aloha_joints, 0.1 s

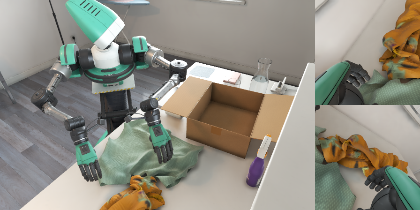R joints 86 26 -67 72 -129 58 -153, 724 -73 76, 11 5 -99, 94 31 12, 52, tips 15 13 125, 21 80 126, 4 80 126, -12 81 122, -28 83 109. L joints 100 37 -84 78 51 -68 58, 718 196 104, 7 2 -100, -98 -21 -7, 52, tips 15 -13 124, 21 -80 125, 4 -80 125, -13 -81 122, -27 -82 110. Torso joints 152. Camera 1343 129 852, -79 10 -60, 16 99 -5
[1.741, 0.651, -1.470, 1.361, 0.896, -1.193, 1.021, 0.54, 0.015, -0.013, 0.124, 0.021, -0.080, 0.125, 0.004, -0.080, 0.125, -0.013, -0.081, 0.122, -0.027, -0.082, 0.110, 1.496, 0.451, -1.171, 1.259, -2.251, 1.006, -2.666, 0.54, 0.015, 0.013, 0.125, 0.021, 0.080, 0.126, 0.004, 0.080, 0.126, -0.012, 0.081, 0.122, -0.028, 0.083, 0.109, 0.152]

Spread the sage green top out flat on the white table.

[1.710, 0.558, -1.442, 1.088, 0.948, -1.020, 0.797, 0.54, 0.015, -0.013, 0.124, 0.021, -0.080, 0.125, 0.004, -0.080, 0.125, -0.013, -0.081, 0.122, -0.027, -0.082, 0.110, 1.519, 0.379, -1.186, 1.175, -2.238, 1.040, -2.672, 0.53, 0.015, 0.014, 0.125, 0.021, 0.080, 0.126, 0.004, 0.080, 0.126, -0.012, 0.080, 0.122, -0.028, 0.083, 0.109, 0.152]
